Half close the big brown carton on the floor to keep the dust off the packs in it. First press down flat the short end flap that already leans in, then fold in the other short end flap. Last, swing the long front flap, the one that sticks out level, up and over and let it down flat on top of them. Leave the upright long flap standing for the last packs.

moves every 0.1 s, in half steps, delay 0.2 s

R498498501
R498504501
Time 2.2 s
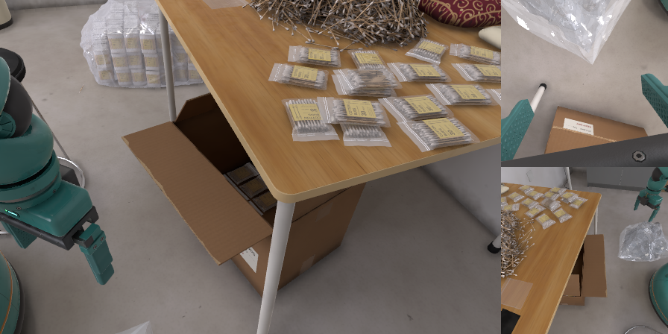C543 R449597312500600500408500539110e407540278

R500518500e500518500
R500534500e500536500
R498546501e500548500
R498552501e497550502
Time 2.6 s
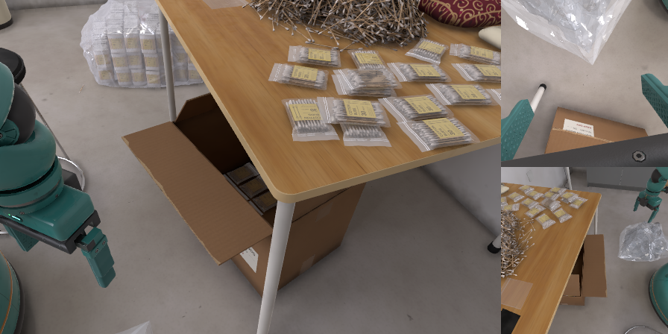C543 R449602312500600500408500539110e407543278

R498548501e498548501
R500544500e500546500
R500542500e500546500
R498536501e502542499
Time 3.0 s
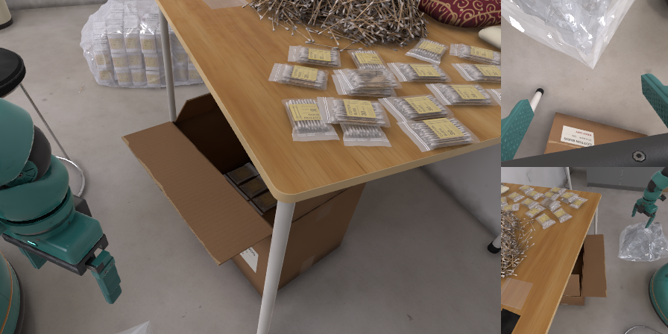C543 R449612312500600500408500539110e407554278

R498520501e503530498
hold
hold
hold
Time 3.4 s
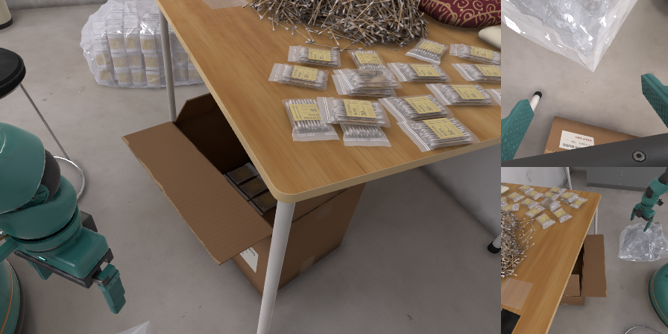C543 R449617312500600500408500539110e407560278

hold
hold
R508506521502490499460
R516512546505480497460
R526518573509470495460e529534536
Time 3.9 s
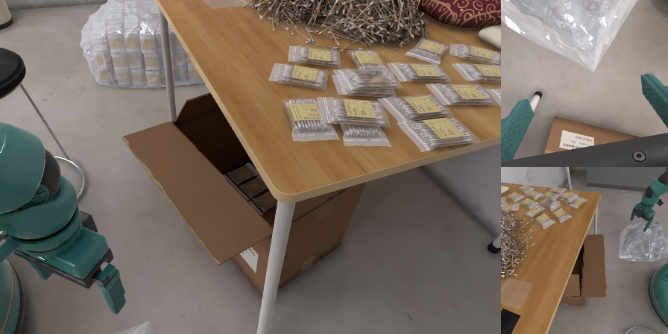C543 R449617312500600500408500538110e408560279

R531520589511462491500e534536545
R533520601512458488460e534526549
R534518606512456486460e532526553
R531516610510456482460e528532558
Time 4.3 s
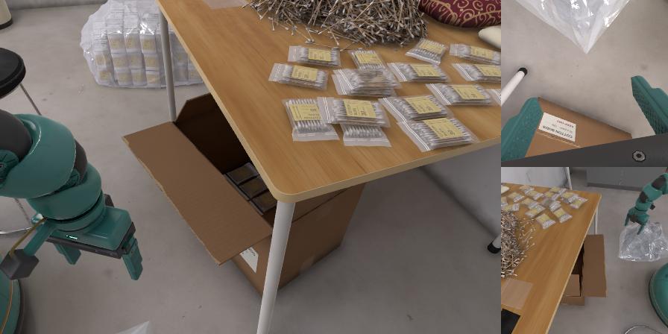C543 R455622328503600507401502515070e415566288

R527514610509458480460e523538561
R526510613509460476478e520530560
R526504613508462474500
R523500612506462471500e513520560
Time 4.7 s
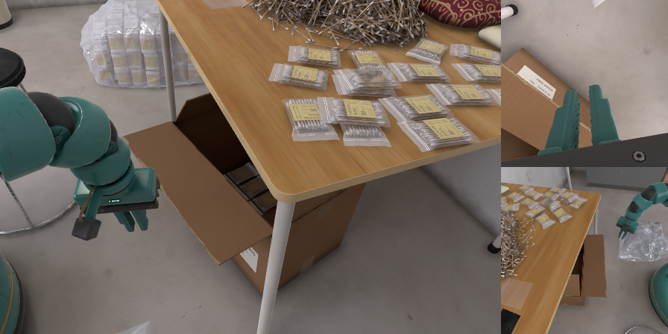C543 R461626351511598516402513485000e421573301

R521498611503464470500e509526565
R514494613502464468500e508520568
R512490612499466468500e504520572
R509486611497468464500e504512572
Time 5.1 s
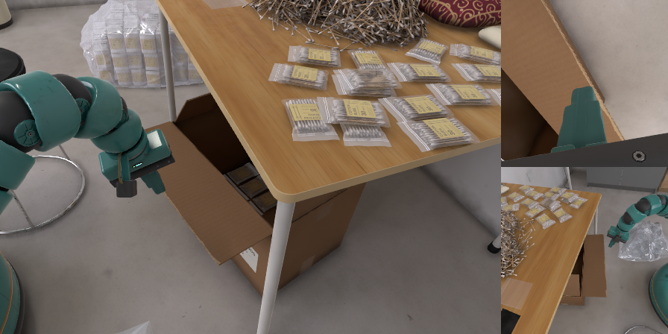C543 R466626375525594524414532460000e424577315

R506482614493468462500e503510578
R502476611489468462500e501506583
R498472609486470462500e498504590
R494468606483470461500e494502595
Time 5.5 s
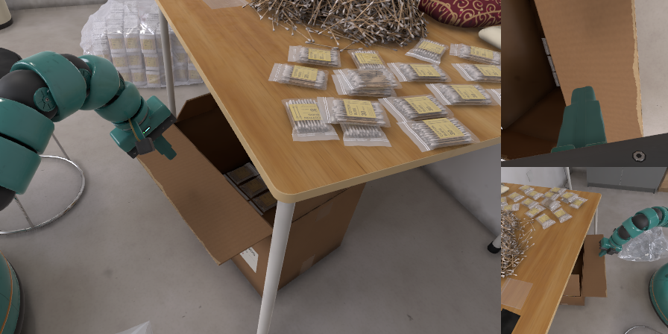C543 R467624398541587528437549440000e424580332

R491464606481472460500e490500600
R489460605476474461500e482504609
R484458601472474461500e472508613
R479456592472476465500e472498604
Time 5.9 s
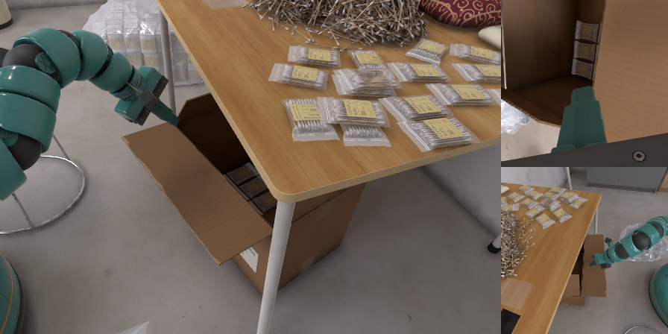C543 R466618421557577527465553422000e422580353

R479460578474480469500e474488588
R484466559479486477500e479486566
R487474541485490483500e481494546
R494486520
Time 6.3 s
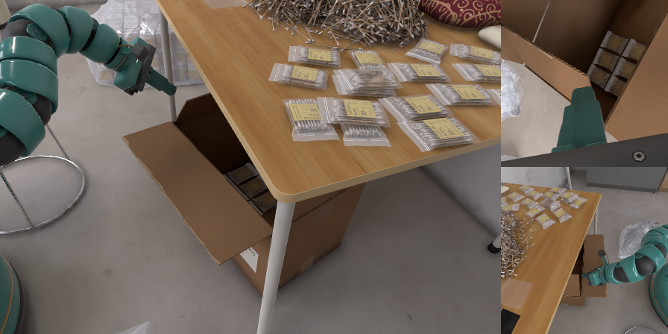C543 R463612437569569524488543410000e418580368

R497494507498498497500
hold
hold
hold
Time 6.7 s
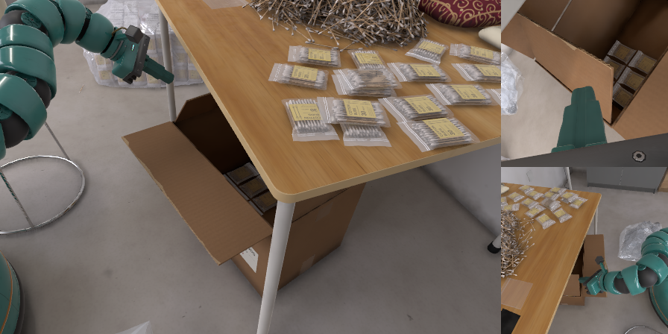C543 R461609442573565522495537407000e415579375

R498498501
R502512503
R511540510
R517562513
R521574511501500502500
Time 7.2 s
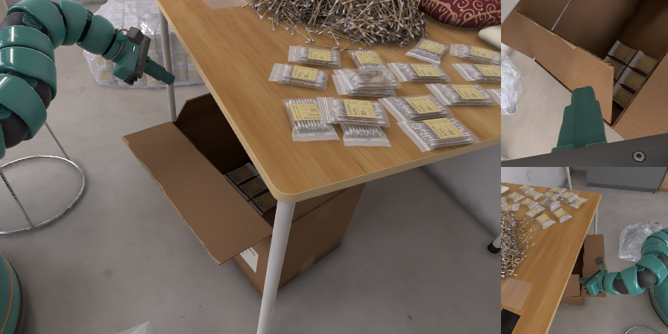C543 R462612444573565522496537407000e415580375

R525570499
R530560472499502503500
R532554460499504505500
R532558457498508513500
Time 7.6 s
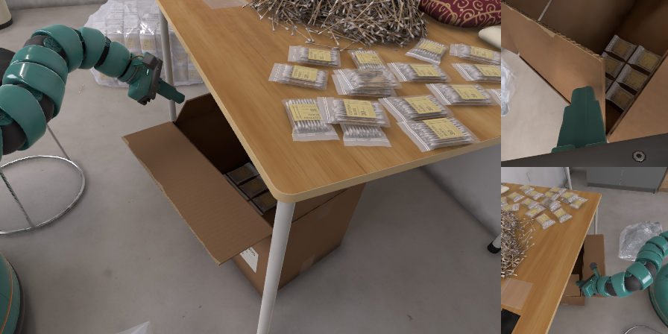C543 R468627443572566522494537407000e414587374

R524556467497508514500
R514546477498506508500
R506534487
R503522493
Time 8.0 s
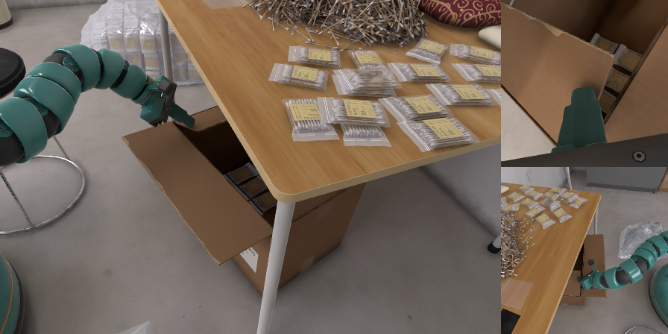C543 R473639436568572517487534407000e416591372

R501512497
R499506498
R499502498
hold
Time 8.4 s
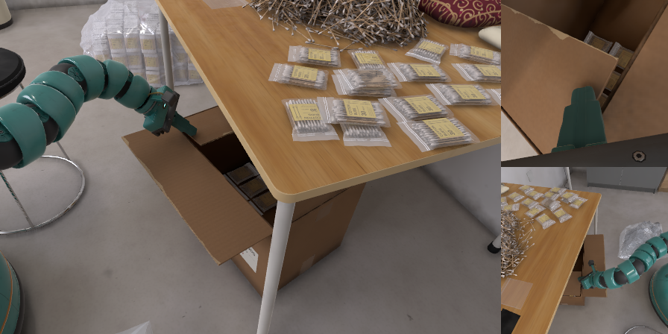C543 R474643435567572517487534407000e415593371

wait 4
R500496500
hold
hold
hold
R510472485503506498500
R521452469510514497500
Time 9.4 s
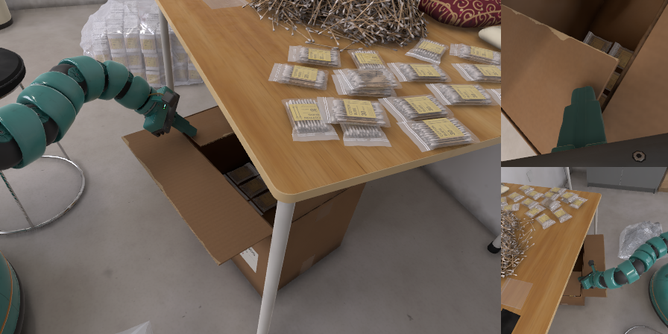C543 R474643435567572517487534407000e416593371

R533454447517518494500
R543470427523522491500
R548478413526524489500
R550480404528524488500
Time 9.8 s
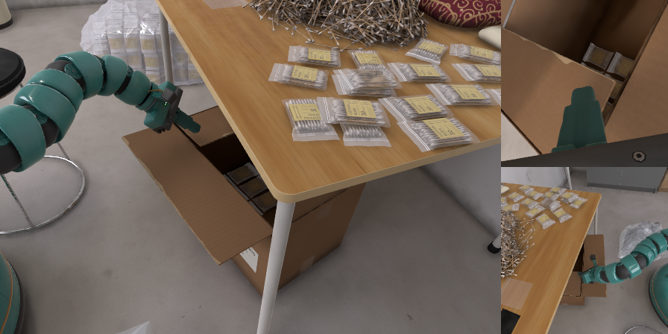C543 R479635427571568516479543412000e419590361

R550480404528524488500
R550480404528526488500
R550482402528526488500
R550482404528526488500e488516435
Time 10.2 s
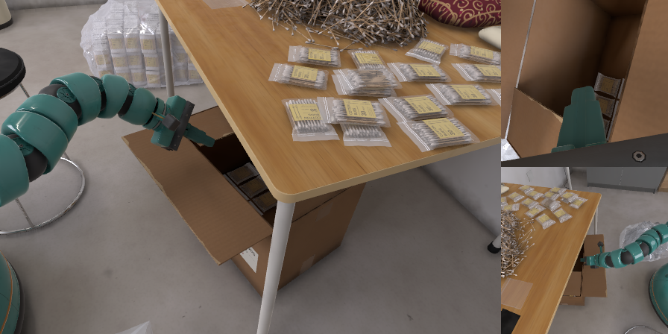C543 R490631407579559515468561428000e420592344

R549482403528526488500e487518440
R549480403528526488500e487516444
R549480403528524488500
R549482403528524488500
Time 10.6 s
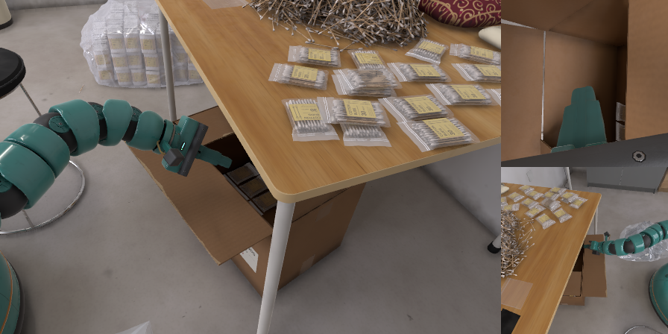C543 R501628387586549510462577449000e418595330

R551484406528524488500
R550488409529524487500
R552492412530522484500
R552494420530520484500
